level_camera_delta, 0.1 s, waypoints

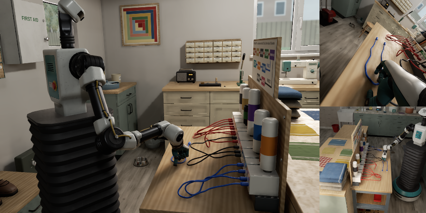R 72 594 1279, 0 100 0, 32 0 95, 31, tips 16 15 108, 16 79 108, 7 43 74, -10 40 66, -21 39 59. Base. Camera 593, -1 22 98, 100 4 0

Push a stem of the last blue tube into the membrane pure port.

R502500506500500500499t500500500i500500500m499500499l501500500 B500500500
